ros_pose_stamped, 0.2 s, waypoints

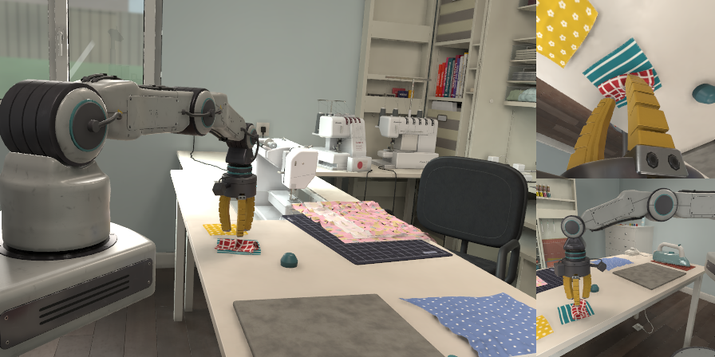R 655 106 47, 3 0 -100, 26 -97 0, 36. Camera -347 -562 412, 85 50 -18, 51 -86 6
pose: {position: {x: 0.6552, y: 0.1062, z: 0.0474}, orientation: {x: -0.991, y: -0.132, z: -0.014, w: 0.000}}
gripper: {position: 0.0357}

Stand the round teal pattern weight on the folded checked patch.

pose: {position: {x: 0.6469, y: 0.0986, z: 0.0670}, orientation: {x: -0.991, y: -0.132, z: -0.004, w: -0.001}}
gripper: {position: 0.0345}
